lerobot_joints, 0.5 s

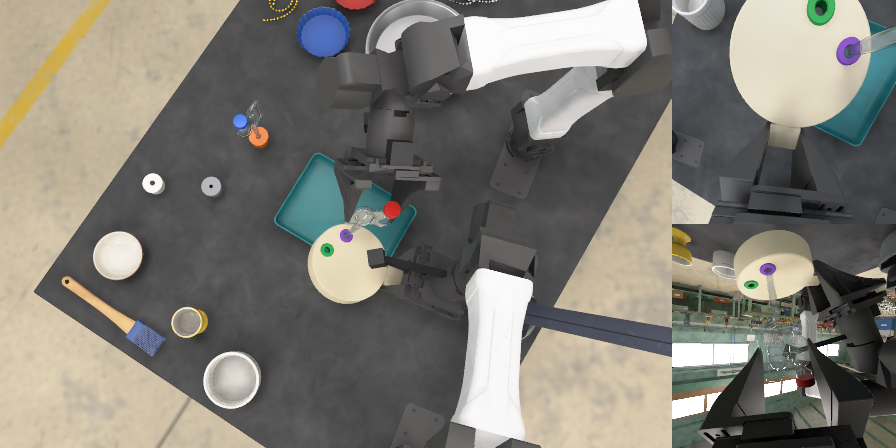R joints 30 -6 100 60 28 -78, 270 -30 237, -26 87 -42, -88 -39 -27, 58. L joints 82 13 102 76 115 -91, 208 30 109, 39 22 -89, 11 -97 -19, 30. Camera 261 111 1001, 6 -14 -99, -93 -38 0
{"right_j1.pos": 29.7, "right_j2.pos": -6.2, "right_j3.pos": 99.5, "right_j4.pos": 60.3, "right_j5.pos": 27.9, "right_j6.pos": -77.8, "right_grip.pos": 78, "left_j1.pos": 82.5, "left_j2.pos": 12.7, "left_j3.pos": 101.7, "left_j4.pos": 76.4, "left_j5.pos": 114.6, "left_j6.pos": -91.0, "left_grip.pos": 40}

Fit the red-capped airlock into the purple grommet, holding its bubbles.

{"right_j1.pos": 29.7, "right_j2.pos": -6.8, "right_j3.pos": 103.7, "right_j4.pos": 56.2, "right_j5.pos": 27.5, "right_j6.pos": -78.0, "right_grip.pos": 71, "left_j1.pos": 83.7, "left_j2.pos": 11.7, "left_j3.pos": 104.4, "left_j4.pos": 74.1, "left_j5.pos": 117.0, "left_j6.pos": -90.6, "left_grip.pos": 34}
